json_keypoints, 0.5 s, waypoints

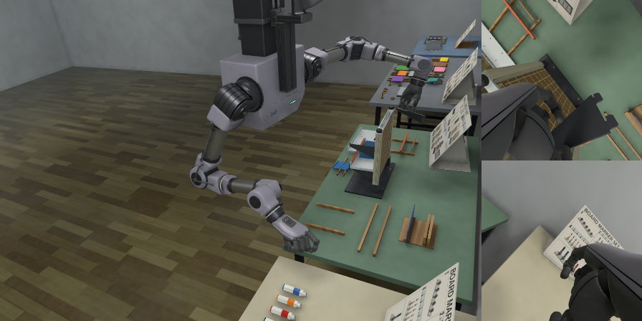R 352 -304 225, 27 -12 -96, 96 12 25, 30, tips 16 16 108, 24 77 110, 5 43 74, -11 40 66, -27 38 59. L 341 584 371, 5 -86 -50, 30 -47 83, 19, tips 15 -23 109, 23 -69 110, 5 -44 68, -12 -41 60, -27 -39 55. Base. Camera 871 -1055 1095, -62 62 -49, 75 66 -10
{"right": {"points": [319.8, -289.9, 340.2, 327.9, -306.9, 219.1, 375.7, -301.1, 231.7], "thumb": [15.6, 15.6, 108.4], "index": [23.7, 77.2, 109.5], "middle": [5.0, 43.4, 74.1], "ring": [-11.3, 40.4, 65.6], "little": [-27.0, 37.5, 59.3]}, "left": {"points": [334.3, 687.0, 431.2, 346.5, 574.5, 386.8, 334.8, 592.7, 354.5], "thumb": [15.1, -22.5, 108.6], "index": [22.9, -69.1, 109.5], "middle": [5.0, -43.7, 68.0], "ring": [-11.5, -40.9, 60.1], "little": [-27.3, -38.6, 55.1]}, "base": [0.0, 0.0, 0.000]}

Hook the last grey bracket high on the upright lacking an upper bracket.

{"right": {"points": [318.8, -288.9, 339.7, 327.2, -305.7, 218.6, 374.7, -299.9, 231.2], "thumb": [15.5, 15.0, 107.9], "index": [24.1, 77.4, 110.0], "middle": [5.0, 43.5, 74.2], "ring": [-11.4, 40.5, 65.4], "little": [-27.2, 37.9, 59.3]}, "left": {"points": [334.0, 687.6, 432.0, 343.9, 578.6, 381.2, 336.6, 590.1, 361.1], "thumb": [16.2, -25.3, 107.8], "index": [23.0, -66.3, 108.6], "middle": [5.0, -43.7, 68.1], "ring": [-11.4, -41.0, 60.2], "little": [-27.1, -38.2, 54.5]}, "base": [7.4, 124.4, 0.155]}
